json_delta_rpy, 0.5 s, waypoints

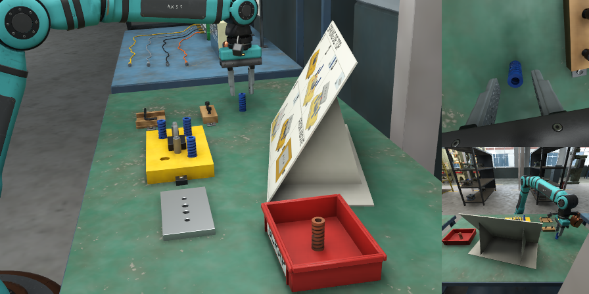R 851 -57 61, 0 0 -100, -92 40 0, 42. Camera 99 -1221 465, 46 80 -38, 85 -52 -6

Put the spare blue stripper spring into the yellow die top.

{"arm": {"position": {"x": -0.2, "y": -0.7, "z": -18.0}, "grip": 0.02}}
